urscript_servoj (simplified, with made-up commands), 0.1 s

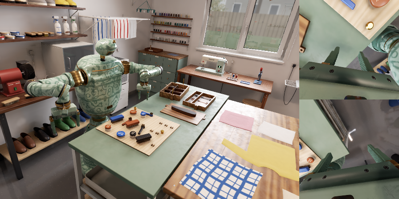R joints 131 81 -108 91 -131 128 -24, 432 -527 174, 1 0 -100, -21 -98 0, 110. L joints 91 55 -79 138 130 -120 62, 348 204 84, 0 1 -100, -87 -49 -1, 59. Torso joints 287. Base. Camera 1270 -939 757, -54 73 -42, 78 62 7
right: servoj([2.2794, 1.4130, -1.8884, 1.5862, -2.2805, 2.2308, -0.4200])
right: rq_move(0)
left: servoj([1.5800, 0.9605, -1.3723, 2.4054, 2.2724, -2.0937, 1.0860])
left: rq_move(118)
set_torso([0.287])
set_base([0.000, 0.000, 0.0000])

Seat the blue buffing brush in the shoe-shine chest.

right: servoj([2.2789, 1.4134, -1.8883, 1.5847, -2.2789, 2.2298, -0.4209])
left: servoj([1.6065, 0.7211, -1.4103, 2.3250, 2.2636, -2.0920, 1.0998])
left: rq_move(125)
